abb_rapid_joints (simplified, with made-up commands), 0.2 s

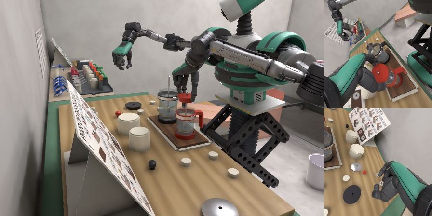R joints 89 74 -65 105 98 -70 -9, 512 -278 225, 0 0 -100, 77 64 0, 14, tips 17 26 106, 17 67 108, 6 43 74, -10 40 66, -22 39 60. L joints 88 64 -67 121 114 -73 -33, 383 115 203, 0 0 -100, 0 100 0, 63, tips 15 -9 124, 24 -86 126, 6 -87 125, -10 -43 56, -22 -42 51. Torso joints 232. Base. Camera 799 831 466, -38 -85 -36, -92 40 1
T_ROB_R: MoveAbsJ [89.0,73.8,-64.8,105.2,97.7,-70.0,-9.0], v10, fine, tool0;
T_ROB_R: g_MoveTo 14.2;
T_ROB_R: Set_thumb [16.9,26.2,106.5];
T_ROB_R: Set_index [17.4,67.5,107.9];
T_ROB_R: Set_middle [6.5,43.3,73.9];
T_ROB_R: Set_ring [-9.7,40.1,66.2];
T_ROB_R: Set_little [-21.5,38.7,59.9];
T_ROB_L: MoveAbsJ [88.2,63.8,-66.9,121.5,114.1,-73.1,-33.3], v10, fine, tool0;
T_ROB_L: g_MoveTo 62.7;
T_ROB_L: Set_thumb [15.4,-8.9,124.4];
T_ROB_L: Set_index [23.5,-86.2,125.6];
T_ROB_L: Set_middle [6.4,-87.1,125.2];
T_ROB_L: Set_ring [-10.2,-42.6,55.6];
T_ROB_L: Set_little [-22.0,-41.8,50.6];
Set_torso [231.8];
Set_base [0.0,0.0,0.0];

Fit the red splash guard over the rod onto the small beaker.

T_ROB_R: g_MoveTo 14.6;
T_ROB_R: Set_thumb [16.8,26.1,106.4];
T_ROB_R: Set_index [17.3,67.4,107.9];
T_ROB_R: Set_middle [6.5,43.7,73.4];
T_ROB_R: Set_ring [-9.7,40.0,65.9];
T_ROB_R: Set_little [-21.3,38.6,60.0];
T_ROB_L: MoveAbsJ [87.2,64.8,-69.9,122.3,112.4,-70.2,-34.9], v150, fine, tool0;
T_ROB_L: g_MoveTo 47.7;
T_ROB_L: Set_thumb [15.9,-20.1,124.1];
T_ROB_L: Set_index [22.9,-81.3,125.6];
T_ROB_L: Set_middle [6.5,-79.7,124.4];
T_ROB_L: Set_ring [-10.6,-42.0,56.0];
T_ROB_L: Set_little [-21.6,-41.8,50.5];
Set_base [0.0,0.1,0.0];
